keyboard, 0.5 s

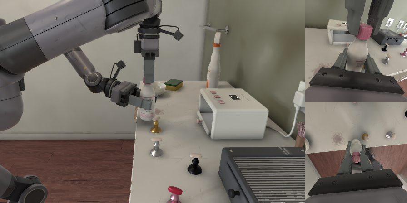R -11 195 702, -1 100 -2, 11 -2 -99, 28. L -4 277 698, 93 22 -31, -31 1 -95, 49. Camera 357, 0 37 93, 100 -1 0

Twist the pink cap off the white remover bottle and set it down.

R> r1 w2 q47 x10 L> x5
